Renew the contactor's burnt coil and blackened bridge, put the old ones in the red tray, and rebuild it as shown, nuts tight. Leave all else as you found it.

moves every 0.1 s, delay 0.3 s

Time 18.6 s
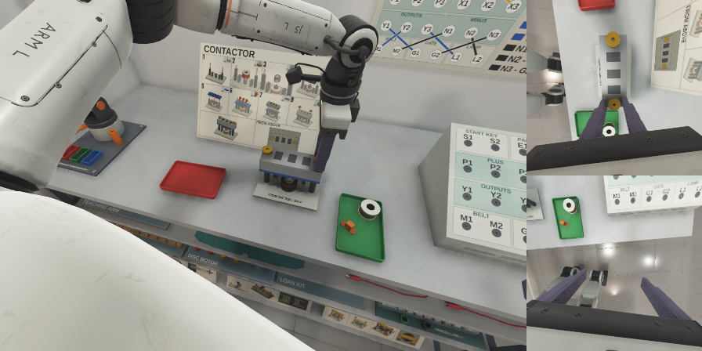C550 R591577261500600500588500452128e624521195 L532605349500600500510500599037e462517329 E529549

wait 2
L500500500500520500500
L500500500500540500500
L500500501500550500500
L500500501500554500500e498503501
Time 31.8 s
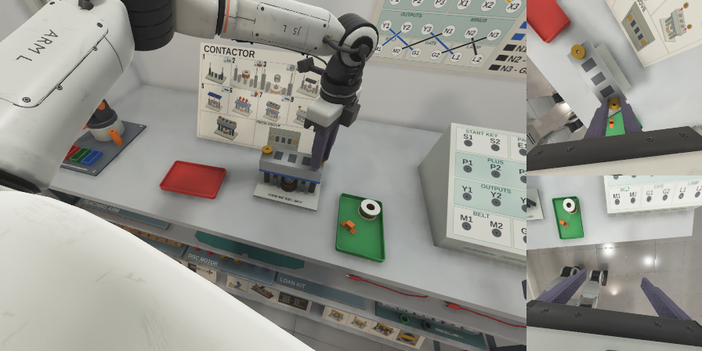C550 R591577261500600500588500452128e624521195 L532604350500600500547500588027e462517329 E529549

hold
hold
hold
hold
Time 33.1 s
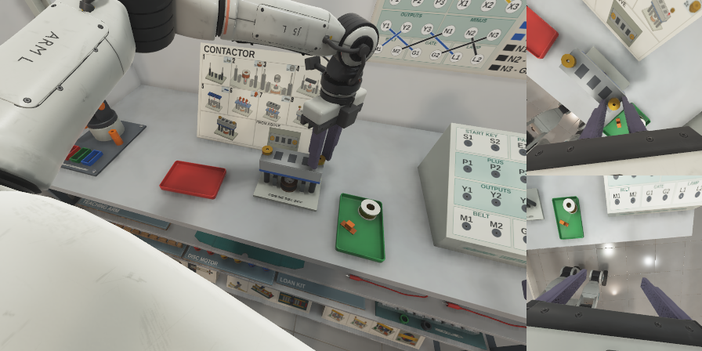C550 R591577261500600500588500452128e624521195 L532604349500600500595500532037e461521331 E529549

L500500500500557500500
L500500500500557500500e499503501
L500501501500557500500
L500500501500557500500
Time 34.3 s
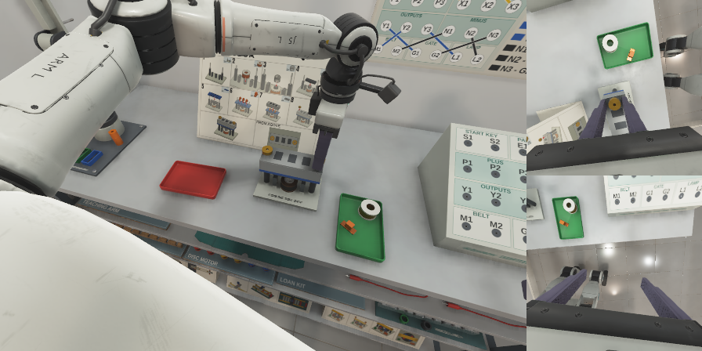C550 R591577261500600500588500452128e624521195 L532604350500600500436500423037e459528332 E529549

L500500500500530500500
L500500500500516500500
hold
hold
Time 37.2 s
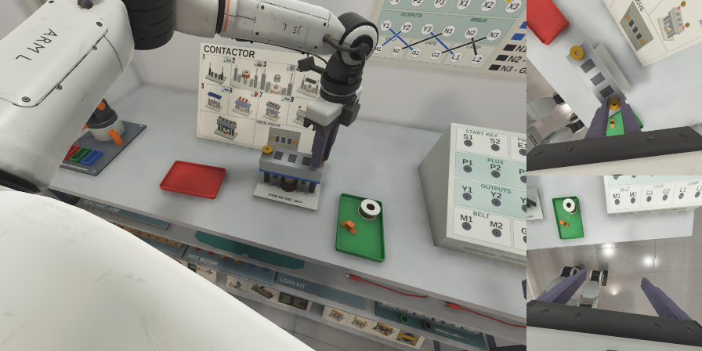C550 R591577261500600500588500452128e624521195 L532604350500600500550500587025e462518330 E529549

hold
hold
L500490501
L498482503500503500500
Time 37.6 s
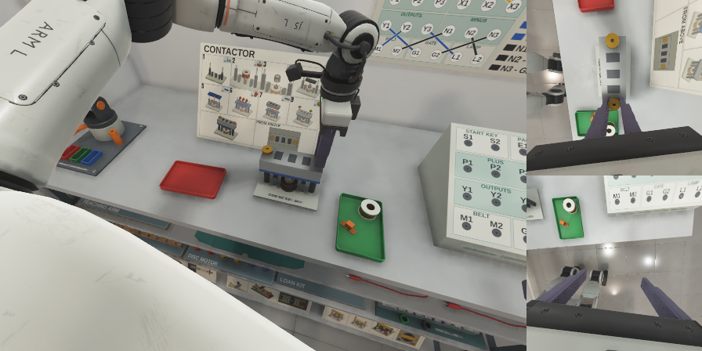C550 R591577261500600500588500452128e624521195 L532603350500600500513500599025e462517329 E529549

L494483510500510500500
L489489518500518500500
L486497524500529500500
L485503526500539501500
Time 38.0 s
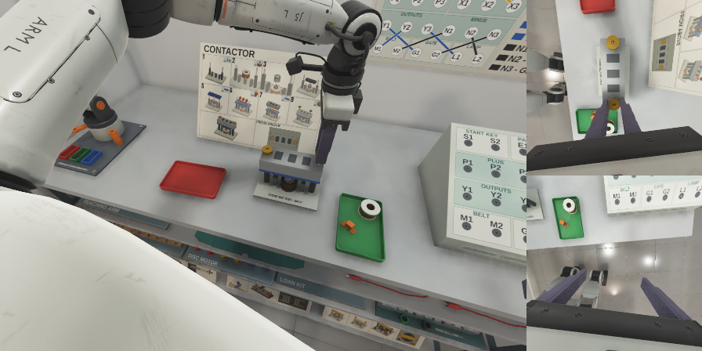C550 R591577261500600500588500452128e624521195 L531598351500600500517500598025e461515329 E529549

L484509527501544501500
L485513526501545500500
L486517524500546500500
L487521522500546500500
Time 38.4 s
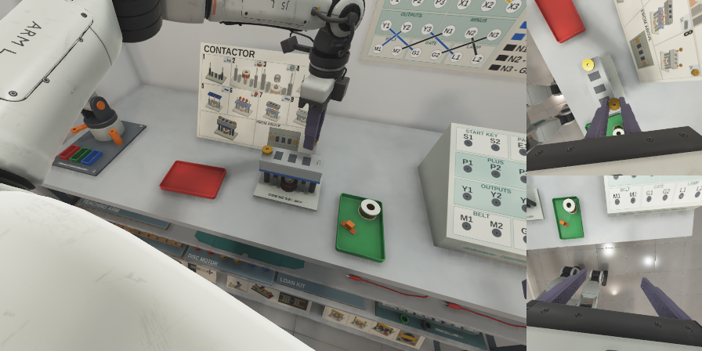C550 R591577261500600500588500452128e624521195 L525598361500600500561501579025e457520331 E529549

L488524520501546500500
L490525518501546499500
L492527515500546499500
L492529513500546500500
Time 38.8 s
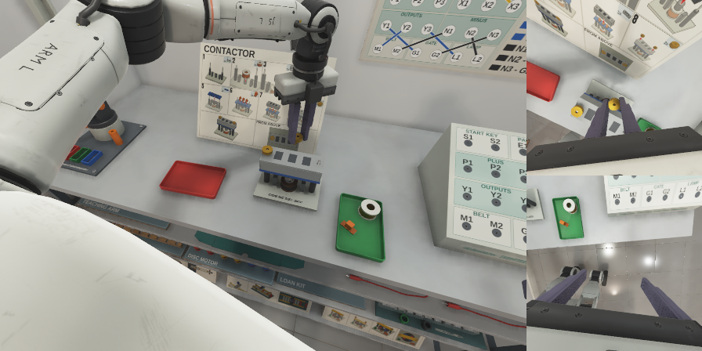C550 R591577261500600500588500452128e624521195 L519606371499600499598501521025e456528333 E529549

L495531510501546500500e504518501
L496532508501545500500e505517500
L497534505501538500500e504518499
L498534503500528500500
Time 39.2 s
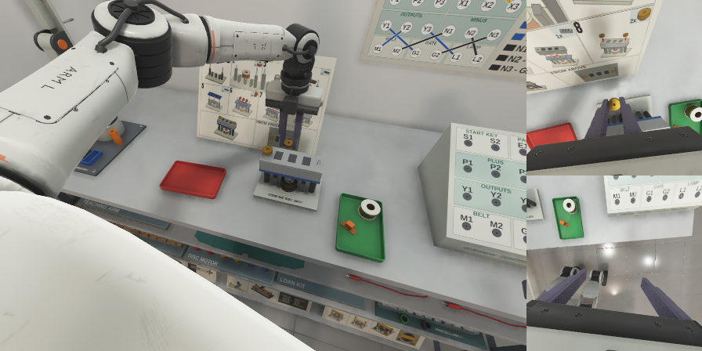C550 R591577261500600500588500452128e624521195 L515620378500600500584500446025e456537334 E529549

L499527502500515500500
L500518501500505500515
L500508500
hold
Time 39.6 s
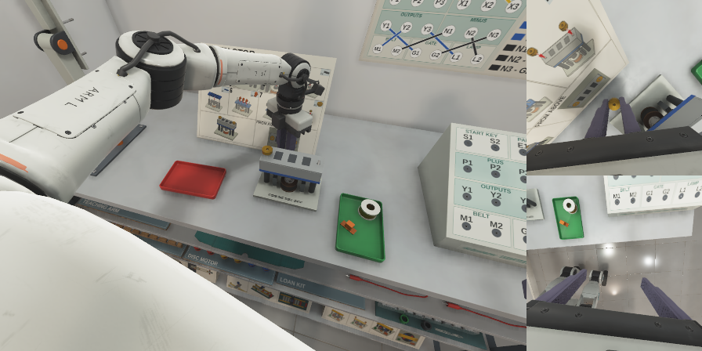C550 R591577261500600500588500452128e624521195 L514633379500600500555500416025e459545333 E529549

L500501500
hold
hold
hold
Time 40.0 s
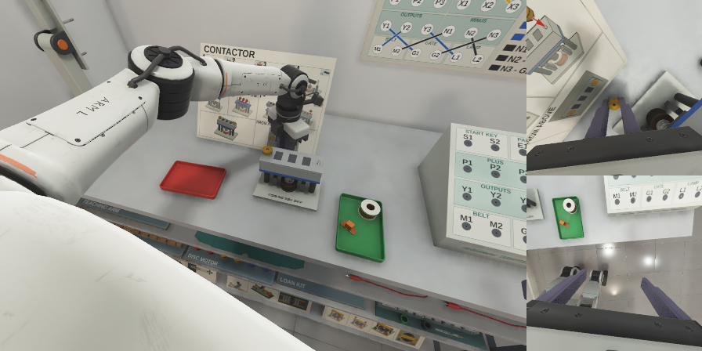C550 R591577261500600500588500452128e624521195 L514637380500600500553500415040e460546333 E529549

hold
L500487500500501500500
L500475500500505500500
L500467500500519500500
L500464499500535500503
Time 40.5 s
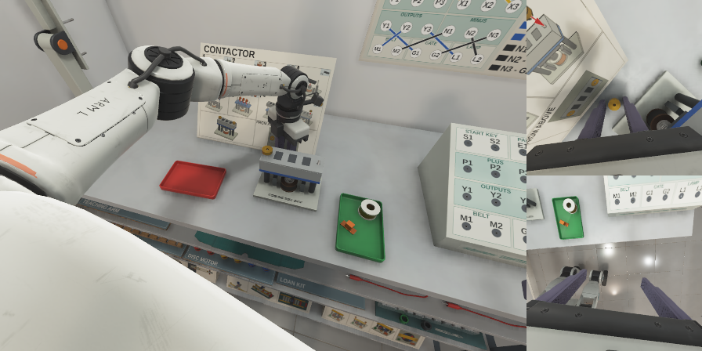C550 R591577261500600500588500452128e624521195 L514635379500600500553500415040e459545333 E529549

L499465498500544500500
L498469498500547500500
L498471497500548500500
L498471497500548501500
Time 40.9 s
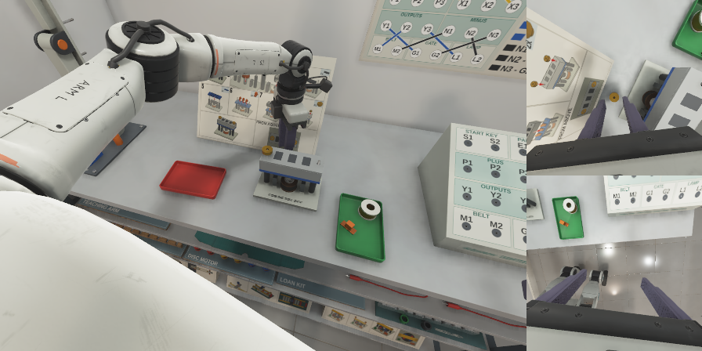C550 R591577261500600500588500452128e624521195 L514620379500600501510501400040e455537334 E529549

L497470496499548501500
L496471494499548501500
L495472493500548500500
L494473491500549500500e489485499
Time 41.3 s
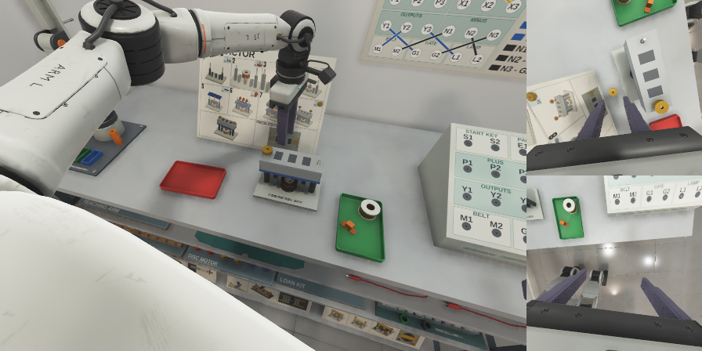C550 R591577261500600500588500452128e624521195 L513607378500600500440500420043e452532334 E529549

L492475487499548501500
L490479484500548501500
L487487480500548500500
L485497477499548501500
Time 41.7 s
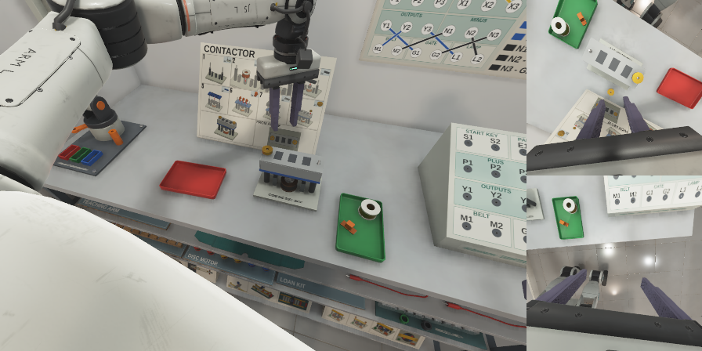C550 R591576261500600500588500452128e624521195 L509593373500600501401500490043e446525334 E529549

L485507478499546501500
L486514479499542500500
L488518483499529500500e483505499
L491517487500516500500
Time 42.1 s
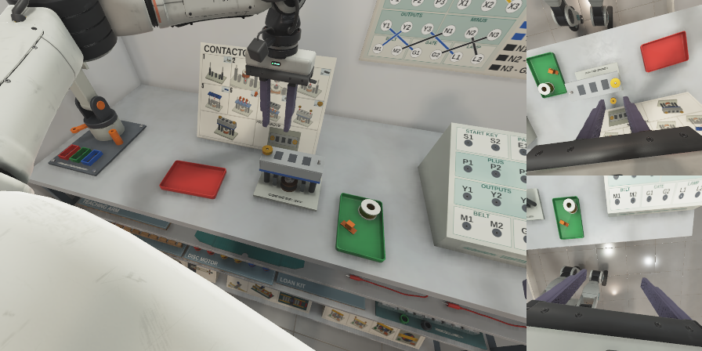C550 R591576261500600500588500452128e624521195 L504592364500600501414500551043e435525333 E529549

L496511493500507500500
L499504498
L500500500
hold
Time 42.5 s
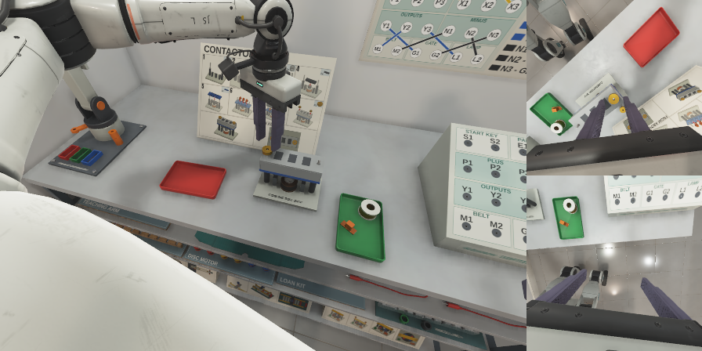C550 R591577261500600500588500452128e624521195 L500599359501600501433500574043e429528333 E529549

L500500500500501501500
L500504500500509501500
L500508500500516500500
L500513500500513500500
L499516500500506500460
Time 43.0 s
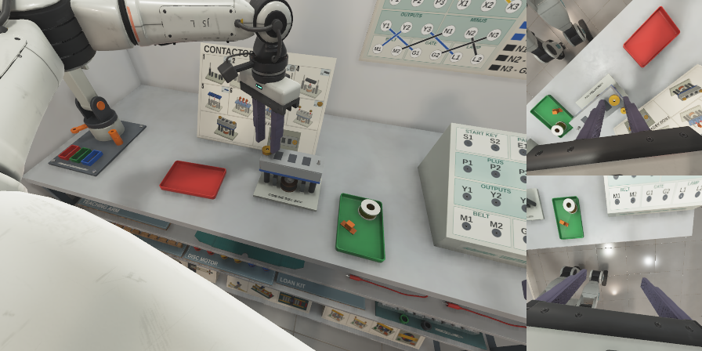C550 R591577261500600500588500452128e624521195 L500600358500600500438499578043e430528333 E529549

L500511500500502500460
L500503500500500500460
L500500500500500500500
L500500500500500500467
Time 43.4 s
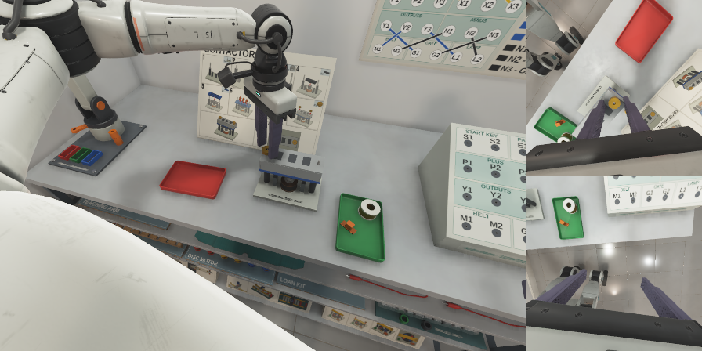C550 R591577261500600500588500452128e624521195 L500605358500600500448500585043e430531333 E529549

hold
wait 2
L500500500500481500500
L500500500500460500500
L500500500500450500500
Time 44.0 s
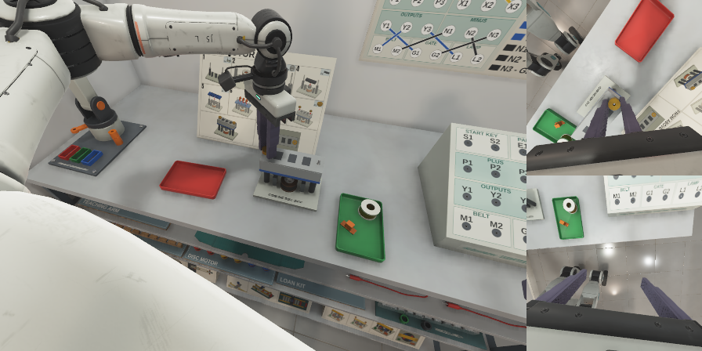C550 R591577261500600500588500452128e624521195 L500605358500600500448500585027e430531333 E529549

L500500500500446499500e501496500
L500500500500443499500
L500500500500443499500
L500500500500443499500
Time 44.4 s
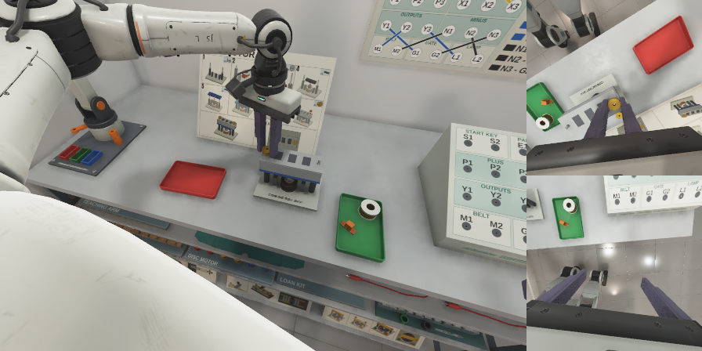C550 R591577261500600500588500452128e624521195 L500605359500600500409500541027e430530333 E529549

L500500500500443499500e499495499
L500500500500443499500
L500500500500443499500
L500500500500443499500
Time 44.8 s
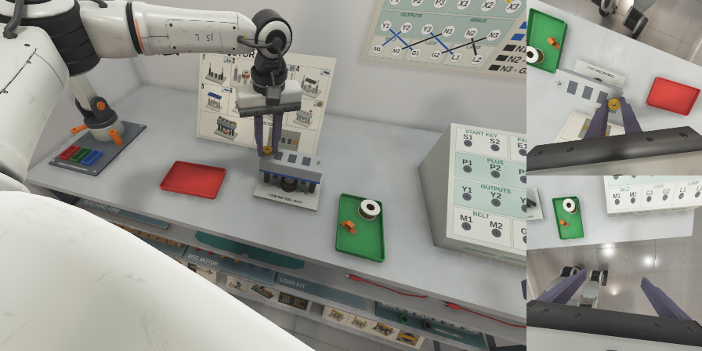C550 R591577261500600500588500452128e624521195 L500605358499600500415499448027e430529333 E529549

L500500500501443500500
L500500500501443500500e501493499
L500500500501443500500
L500500500501443500500
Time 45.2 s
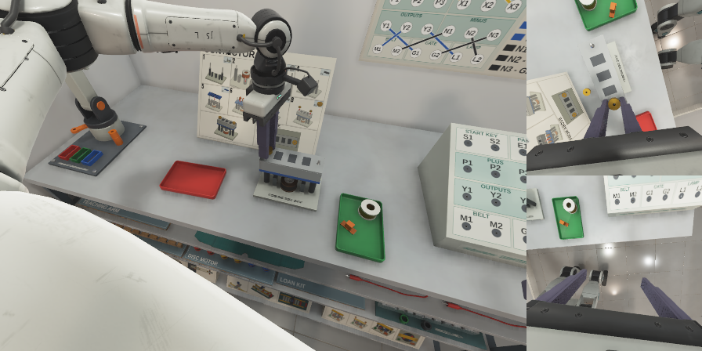C550 R591577261500600500588500452128e624521195 L500605358500600500474500403027e430528333 E529549

L500500500501443500500
L500500500501443500500
L500500500501443500500e501494499
L500500500500443500500
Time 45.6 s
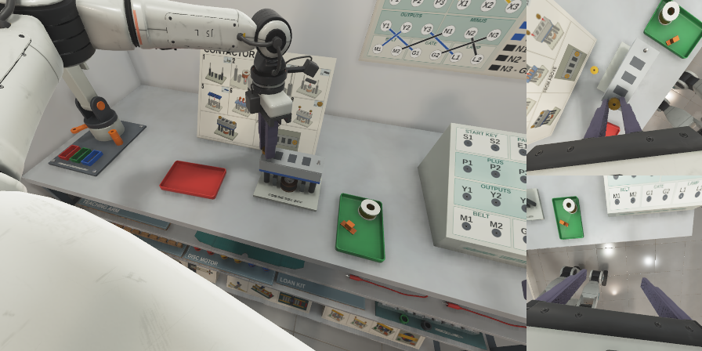C550 R591577261500600500588500452128e624521195 L500605358500600500565500424027e431526333 E529549

L500500500500444500500
L500500500500443500500
L500500500500443500500e502494499
L500500500500443500500
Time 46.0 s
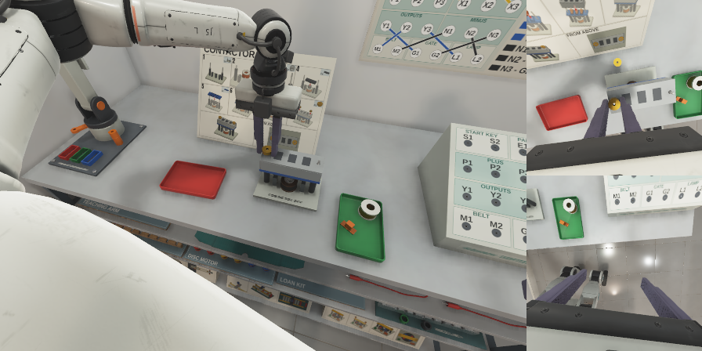C550 R591577261500600500588500452128e624521195 L500605358500600500599500490027e431524332 E529549

L500500500500443500500
L500500500500443500500
L500500500500445500510e503494499
L500500500500456500500
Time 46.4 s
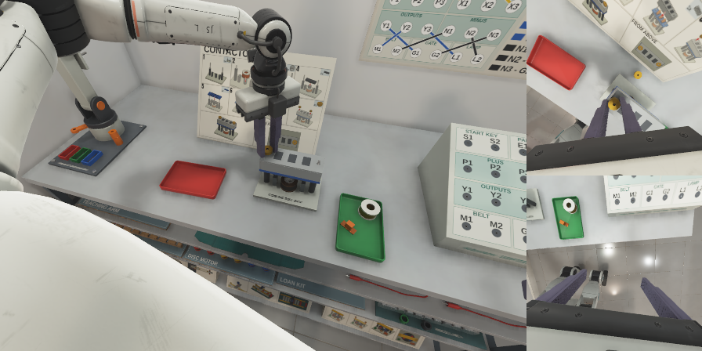C550 R591577261500600500588500452128e624521195 L500605358500600500572500569027e432522332 E529549

L500500500500470500500
L500500500500484500500
hold
hold
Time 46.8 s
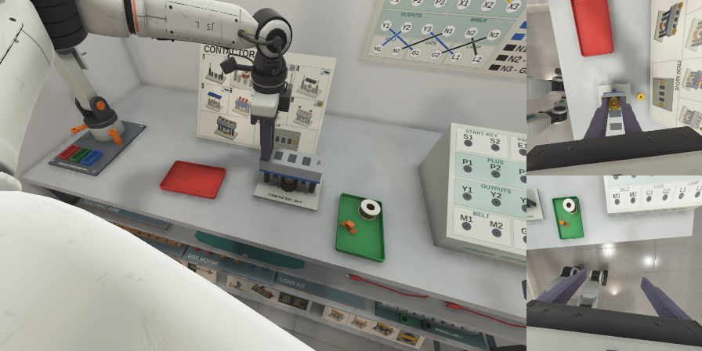C550 R591577261500600500588500452128e624521195 L500605358500600500508500600027e432520332 E529549

hold
hold
L500500500500519500500
L500500500500539500500
L500501500500550500500
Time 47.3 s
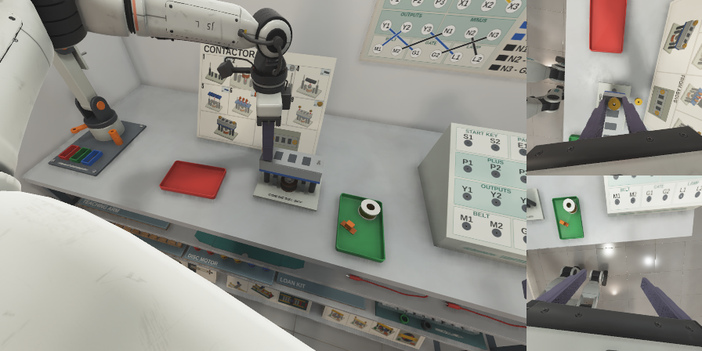C550 R591577261500600500588500452128e624521195 L500605358500600500499500600037e432520332 E529549

L500500501500555500500e499501500
L500500500500556500500
L500500500500556500500
L500500500500557500500
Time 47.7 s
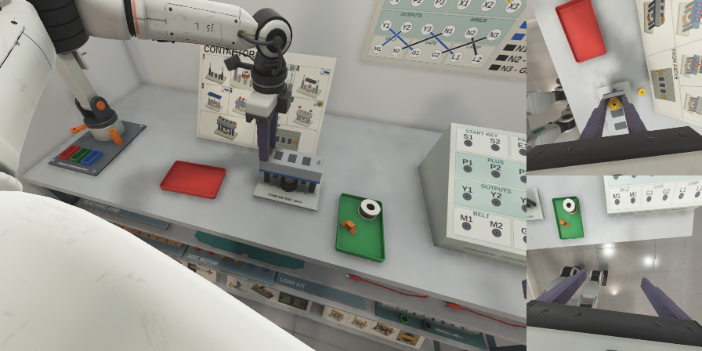C550 R591577261500600500588500452128e624521195 L500605358500600500555500583037e432522332 E529549

L500500500500557500500
L500500500500556500500
L500500500500556500500
L500500501500557500500e499501500
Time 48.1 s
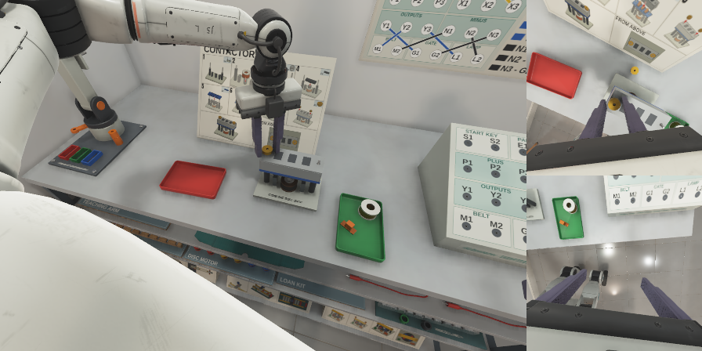C550 R591577261500600500588500452128e624521195 L500605358500600500600500502037e431524332 E529549

L500500500500557500500
L500500500500556500500
L500500500500556500500
L500500500500557500500
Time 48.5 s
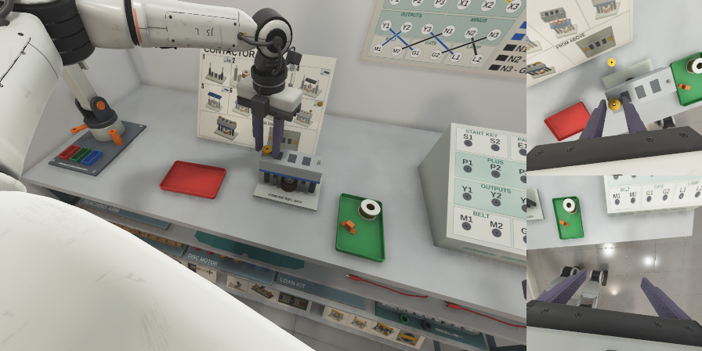C550 R591577261500600500588500452128e624521195 L500605359500600500574500433037e431526333 E529549

L500500500500557500500e499501500
L500501500500557500500
L500500500500557500500
L500500500500556500500
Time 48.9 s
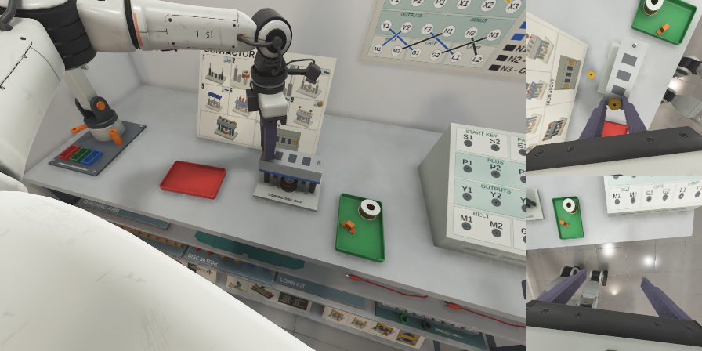C550 R591577261500600500588500452128e624521195 L500605359500600500487500401037e430527333 E529549

L500500500500556500500
L500500500500556501500e501500500
L500500500500557501500
L500500500500557500500
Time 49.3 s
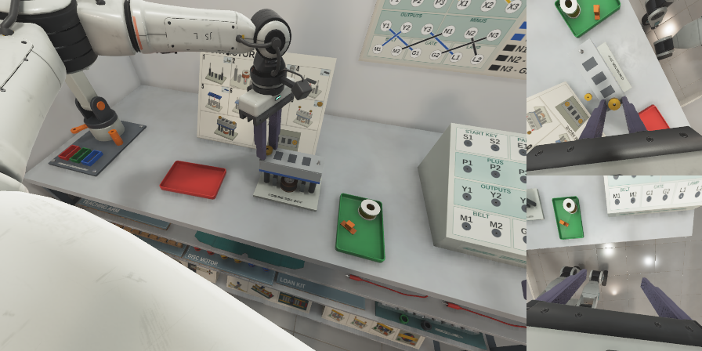C550 R591577261500600500588500452128e624521195 L500605359501600500416501446037e430529333 E529549

L499500500500556500500
L500500500500556500500
L501500500500555501463e501500500
L500500500500544501500
